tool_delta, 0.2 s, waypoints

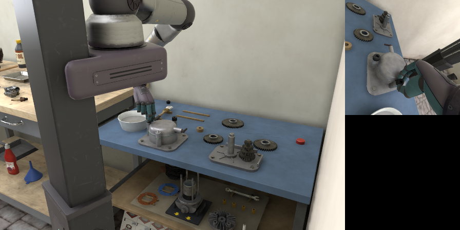R -107 483 1142, 0 100 0, 39 0 -92, 13, tips 14 32 124, 24 60 125, 6 61 125, -10 43 56, -22 41 51. Base. Camera 572, -1 38 92, 100 1 0

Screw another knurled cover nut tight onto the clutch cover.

R502501500499499568487t505525490i497487496m500490495r500500500l500500500 B500500500
